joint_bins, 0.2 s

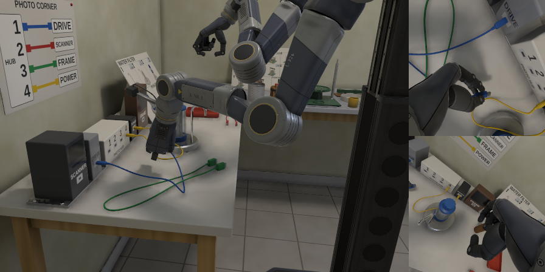R joints -34 51 68 130 -27 -115 -58, 394 -281 309, 0 0 -100, 100 0 0, 17, tips 17 24 106, 17 70 107, 6 44 74, -10 40 66, -21 39 60. L joints 13 27 -50 74 23 -71 130, 522 -11 68, 24 -77 -59, -12 -63 77, 5, tips 15 -36 125, 25 -55 126, 6 -57 125, -10 -43 56, -22 -42 51. Torso joints 667. Base. Camera 258 886 433, 12 -93 -33, -99 -13 2

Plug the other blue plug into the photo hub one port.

128 128 128 128 128 128 128 46 128 128 128 128 128 128 128 128 128 128 128 128 128 128 128 135 121 142 124 148 144 127 0 128 128 128 128 128 128 128 128 128 128 128 128 128 128 128 128 128 128 128
